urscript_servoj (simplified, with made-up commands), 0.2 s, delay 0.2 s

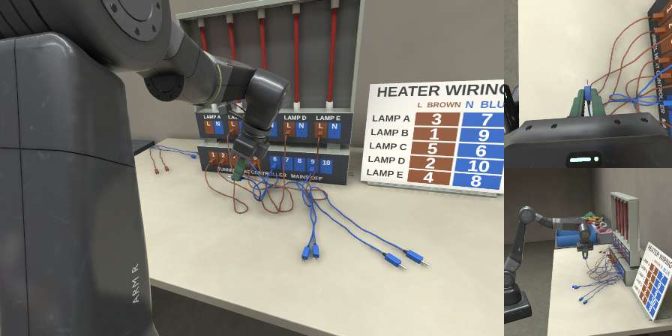R joints 13 33 66 26 80 -90, 596 -87 135, 12 41 -90, 96 -29 0, 12. Torso joints 322. Base. Camera 45 -176 430, 89 8 -45, 5 -99 -9
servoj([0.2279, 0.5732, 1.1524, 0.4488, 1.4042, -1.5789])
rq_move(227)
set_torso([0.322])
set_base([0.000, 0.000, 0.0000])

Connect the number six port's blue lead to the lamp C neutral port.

servoj([0.2076, 0.5543, 1.1228, 0.3585, 1.1787, -0.9325])
rq_move(255)
set_base([0.000, 0.000, -0.0001])
